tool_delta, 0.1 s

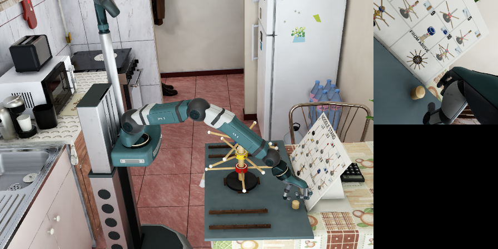R 385 1122 1243, -3 98 -18, 99 0 -14, 27, tips 16 18 107, 16 76 108, 6 43 74. Base. Camera 1192, -4 50 87, 100 8 0

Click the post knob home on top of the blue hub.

R502500503500501500501t500500500m500500500 B500500500
